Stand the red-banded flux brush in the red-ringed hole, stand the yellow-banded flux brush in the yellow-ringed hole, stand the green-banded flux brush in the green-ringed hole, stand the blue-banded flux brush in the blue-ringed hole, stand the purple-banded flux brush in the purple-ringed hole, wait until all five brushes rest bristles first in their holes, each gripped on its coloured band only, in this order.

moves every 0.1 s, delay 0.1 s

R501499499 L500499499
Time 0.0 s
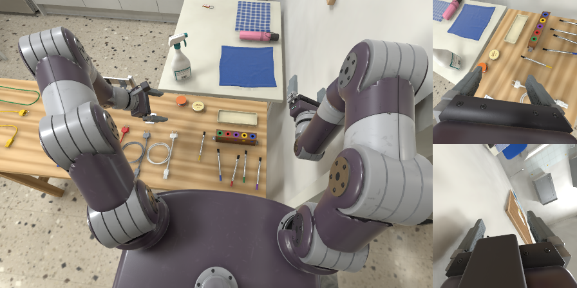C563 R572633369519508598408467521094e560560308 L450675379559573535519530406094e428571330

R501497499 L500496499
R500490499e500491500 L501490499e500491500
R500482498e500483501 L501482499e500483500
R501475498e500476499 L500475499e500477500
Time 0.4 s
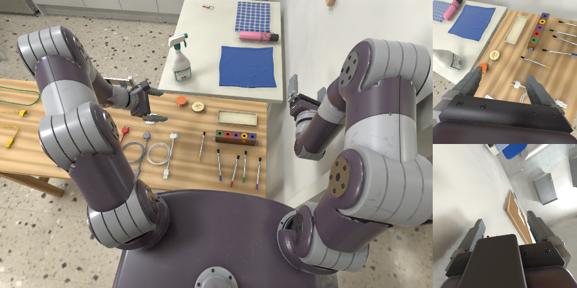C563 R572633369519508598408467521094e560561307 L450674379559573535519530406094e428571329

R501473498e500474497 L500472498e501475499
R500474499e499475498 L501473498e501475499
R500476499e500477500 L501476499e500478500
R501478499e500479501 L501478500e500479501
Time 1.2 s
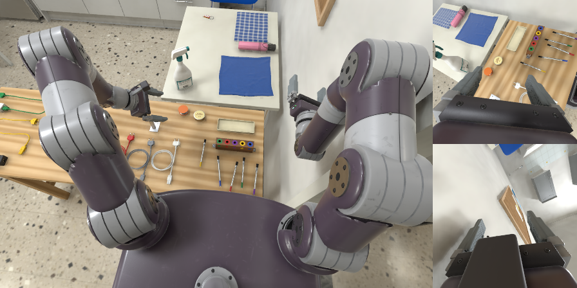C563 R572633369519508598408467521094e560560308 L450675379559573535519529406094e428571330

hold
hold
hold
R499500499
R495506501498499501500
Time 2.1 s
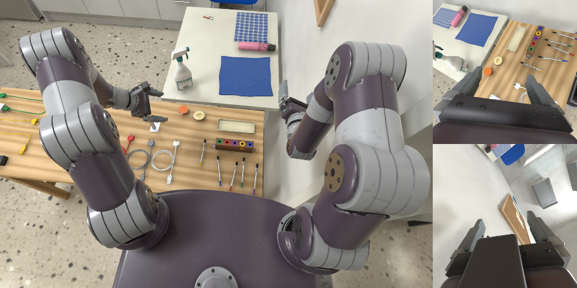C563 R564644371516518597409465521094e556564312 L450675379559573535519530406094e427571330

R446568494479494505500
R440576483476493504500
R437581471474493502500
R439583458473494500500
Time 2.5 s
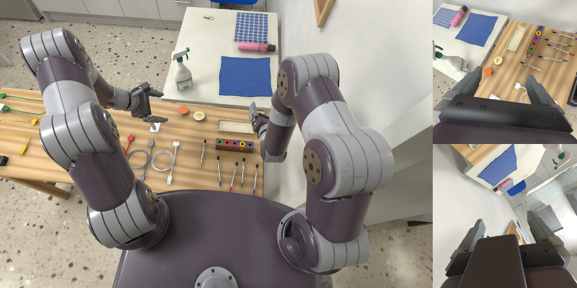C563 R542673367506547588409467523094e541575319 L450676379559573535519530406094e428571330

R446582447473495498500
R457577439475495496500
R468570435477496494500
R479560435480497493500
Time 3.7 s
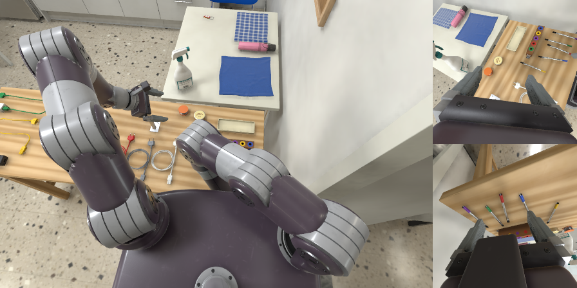C563 R517729318513588545404500528094e490613308 L450675379559573535519530406094e428570330

hold
hold
hold
R501498498
hold
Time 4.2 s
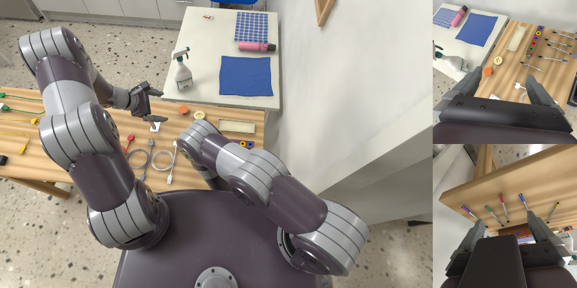C563 R517729318513588545404500527094e491613308 L450675379559573535519530406094e428570330

hold
R501499499
hold
R501500499500500500460
R501507498500500500460
R501515497500500500460
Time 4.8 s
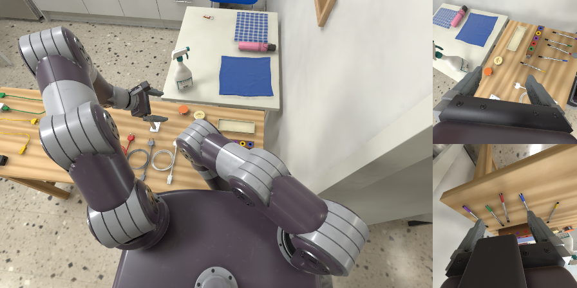C563 R517729318513588545404500527089e491613308 L450675379559573535519530406094e428570330

R501521498500499500466
R501522498
R501519499
R501513499
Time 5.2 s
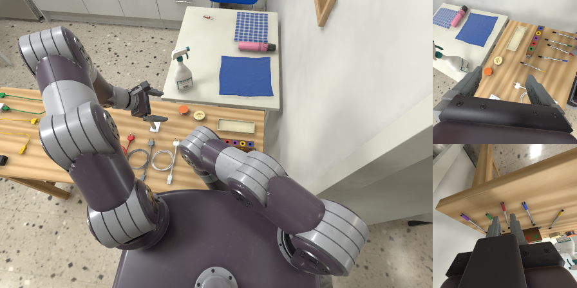C563 R517737317513588545404500527024e491621307 L450675379559573535519530406094e428570330

R500507499
hold
hold
hold
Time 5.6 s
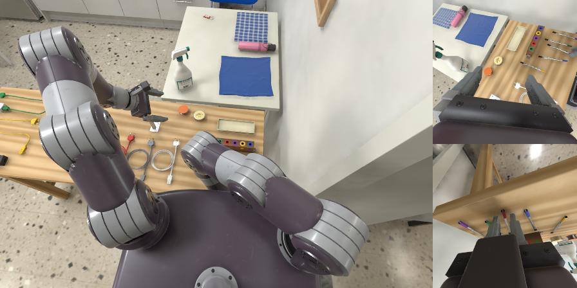C563 R517741317513588545404500527024e492625306 L450675379559573535519530406094e428570330

R501500499
R501501499
R501503499
R501504499
R501504499
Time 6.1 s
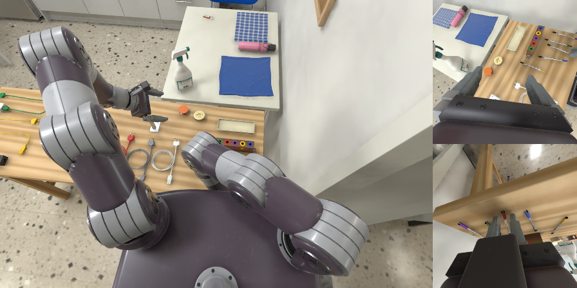C563 R517742317513588545404500527024e492625306 L450675379559573535519530406094e428570330

R501504499
R501504499
R501505499
R501499499
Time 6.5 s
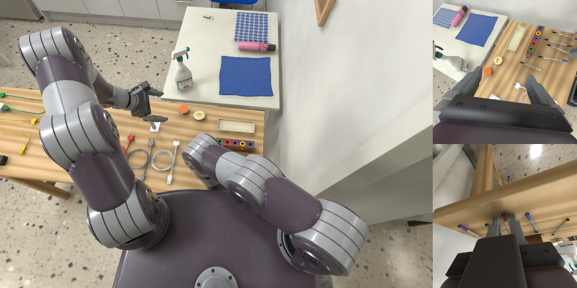C563 R517743317513588545404500527024e492627306 L450675379559573535519530406094e428571330

hold
hold
hold
hold
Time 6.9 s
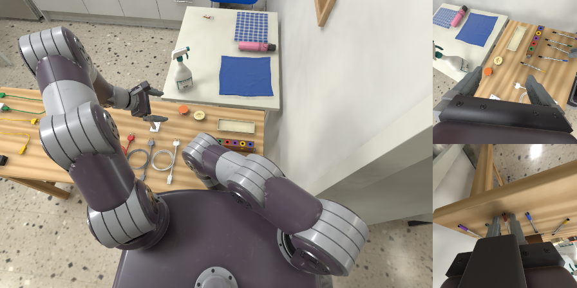C563 R517743317513588545404500527024e492626306 L450675379559573535519530406094e428570330

hold
hold
R500499499500500500476
hold
hold
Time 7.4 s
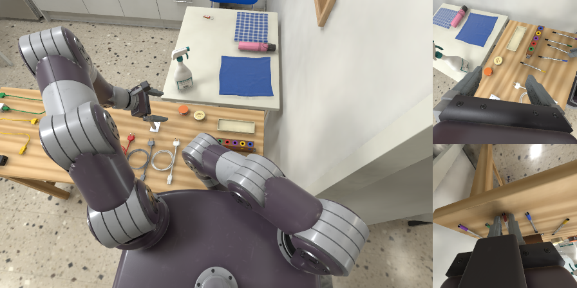C563 R517743317513588545404500527007e492626306 L450675379559573535519530406094e428570330

hold
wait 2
R501496500
R501492500501502501500
R502484500501507504500
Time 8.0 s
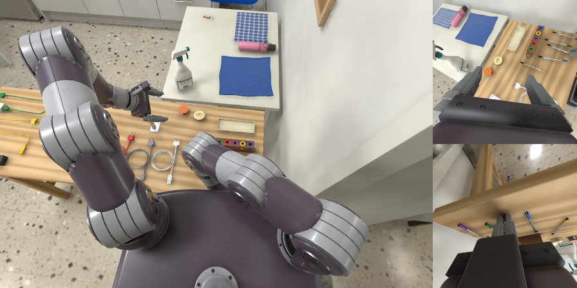C563 R517742317513588545404500527007e492626306 L450675379559573535519530406094e428570330

R502476502502515508500
R502467506504526514500
R502463510507535519500
R502461515511542523500
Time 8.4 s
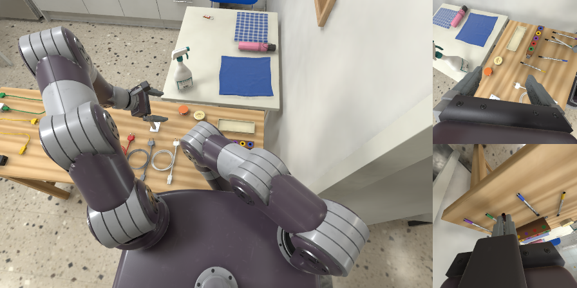C563 R518731319512588545416484552007e492617308 L450675379559573535519530406094e428570330

R502462518514546526500
R501464520517546528500
R499465523519545529500
R498468526520544531500
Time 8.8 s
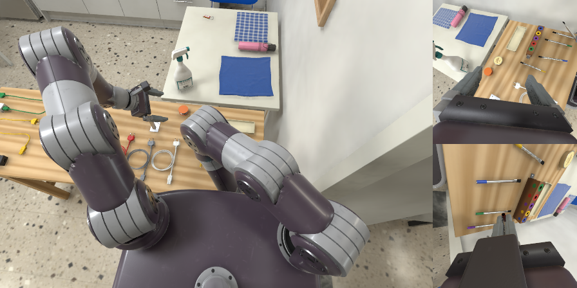C563 R518716327512582556475448582007e494604310 L450675379559573535519530406094e428570330

R497470528520542534500
R497472531520540537500
R496475533520538538500
R496478535520536540500
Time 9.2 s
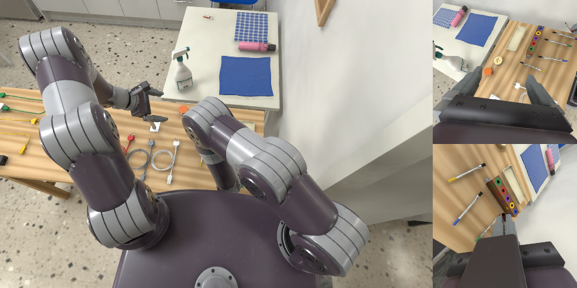C563 R516704340512570570550434556007e496597311 L450675379559573535519530406094e428570330

R495480537520534541500
R496483539519530541500
R497487539518526540500
R498493535515519533500
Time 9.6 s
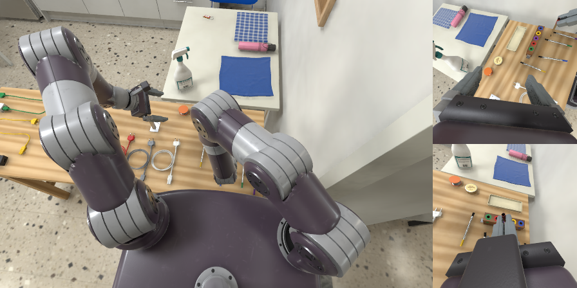C563 R514696356512555582595470506007e500596314 L450675379559573535519530406094e428570330

R499497528511512523500
R501500519506507513500
R501500510503503506500
hold
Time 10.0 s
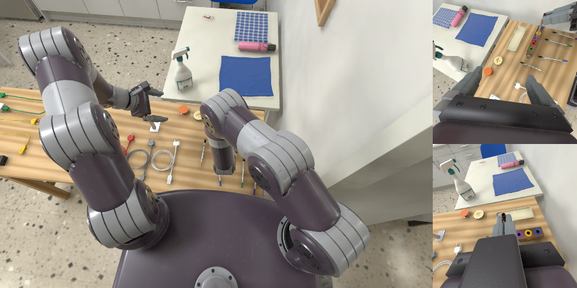C563 R514696367512547587599499487007e505599318 L450675379559573535519530406094e428570329

hold
R501500499
hold
hold
R500500499
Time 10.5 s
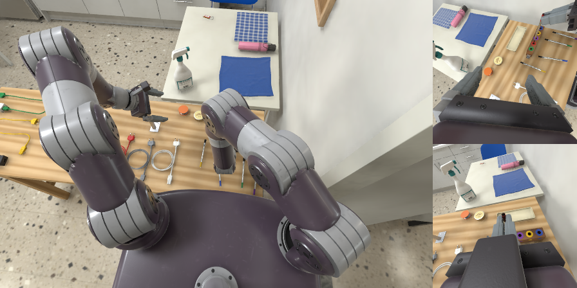C563 R514696367512547588599500487007e505600318 L450675379559573535519530406094e428570330

R500502499
R500504499
R500505499
R501505499
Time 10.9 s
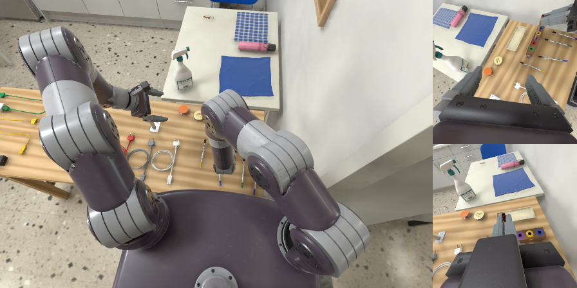C563 R514697367512547588599500487007e505601318 L450675379559573535519530406094e428570330

R501505498
R501504498
R501504499
R501503499
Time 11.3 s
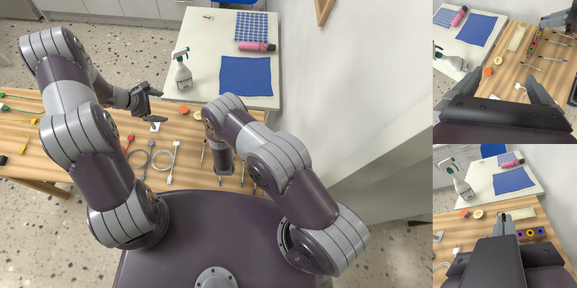C563 R514699367512547588599500487007e505603318 L450675379559573535519530406094e428570329

R501502499
hold
hold
hold
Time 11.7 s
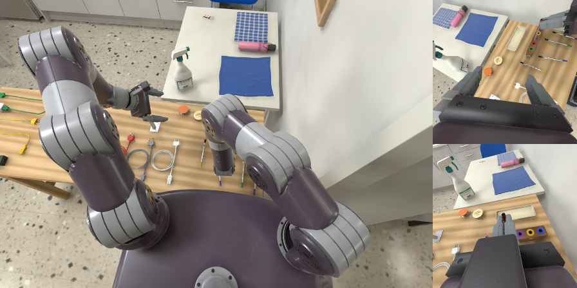C563 R514701367512547588599500487007e505605319 L450675379559573535519530406094e428570329

R501506499
R500514499
R500518499
R501517498
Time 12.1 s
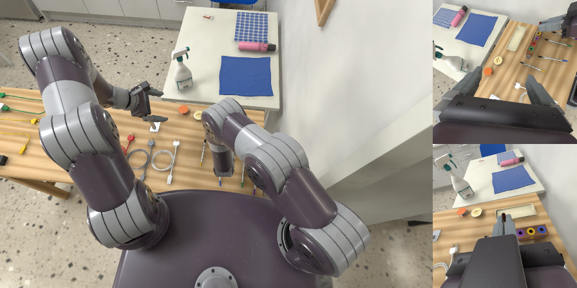C563 R514705368512546588599500487007e505608319 L450675379559573535519530406094e428570330

R501513498
R501508498500500500514
R501503499499500500510
hold
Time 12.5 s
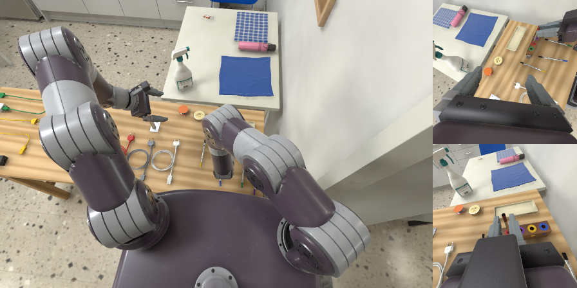C563 R514710367512547588599500487020e505613318 L450675379559573535519530406094e428570329

hold
hold
hold
R500498497
R500498495
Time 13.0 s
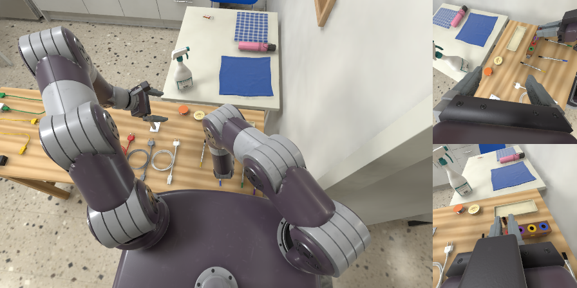C563 R514710367512547587599500487017e505613318 L450675379559573535519530406094e428570329

R499497491501500501500
R497496487500501502500
R494496482500504508500e487495492
R490497479499508516500e482495490
